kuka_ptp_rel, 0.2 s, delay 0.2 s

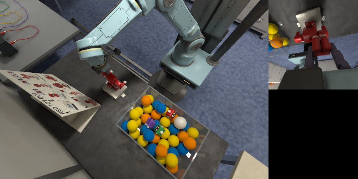R joints 33 37 19 77 -43 94 -40, 567 -214 214, -18 0 -98, -1 -100 0, 39. Torso joints 459. Base. Camera 747 112 763, -32 -26 -91, -64 77 1

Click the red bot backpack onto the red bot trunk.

PTP_REL {A1 -0.47, A2 1.39, A3 -0.03, A4 1.22, A5 0.72, A6 -3.18, A7 2.04}
GRIP(0.4)
